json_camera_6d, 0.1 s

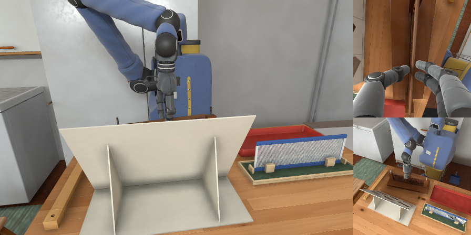R -36 -2 833, -1 91 41, -29 -39 87, 14, tips 0 -18 174, 15 18 177, -15 19 176. Base. Camera 1283, -2 -94 -33
{"arm": {"position": [-0.036, -0.002, 0.833], "rotation": [-0.956, 0.116, -0.271, -0.295, -0.393, 0.871], "gripper": 0.014, "thumb": [0.000, -0.018, 0.174], "index": [0.015, 0.018, 0.177], "middle": [-0.015, 0.019, 0.176]}, "base": [0.000, 0.000, 0.000]}

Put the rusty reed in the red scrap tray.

{"arm": {"position": [-0.036, 0.005, 0.836], "rotation": [-0.956, 0.117, -0.270, -0.294, -0.390, 0.872], "gripper": 0.017, "thumb": [0.000, -0.023, 0.176], "index": [0.015, 0.022, 0.178], "middle": [-0.015, 0.022, 0.177]}, "base": [0.000, 0.000, 0.000]}
